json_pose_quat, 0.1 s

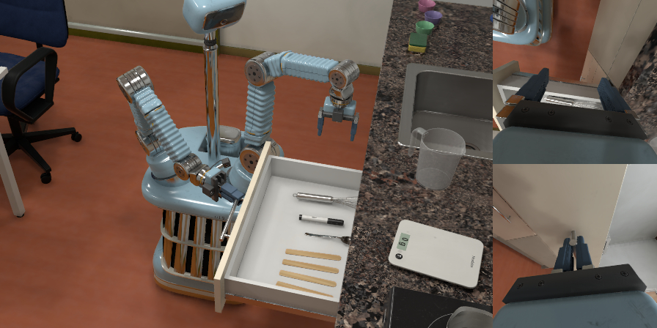R 418 221 37, 46 89 0, 0 0 100, 12. L 151 475 142, 0 0 -100, 0 100 0, 94. Camera 1761 588 1374, -73 -19 -65, -25 97 1
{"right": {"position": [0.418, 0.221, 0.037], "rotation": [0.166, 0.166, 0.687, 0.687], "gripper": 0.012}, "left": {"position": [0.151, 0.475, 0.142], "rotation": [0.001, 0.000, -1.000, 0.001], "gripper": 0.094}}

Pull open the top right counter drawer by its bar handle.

{"right": {"position": [0.419, 0.191, 0.037], "rotation": [0.172, 0.172, 0.686, 0.685], "gripper": 0.000}, "left": {"rotation": [0.001, 0.000, -1.000, 0.000]}}
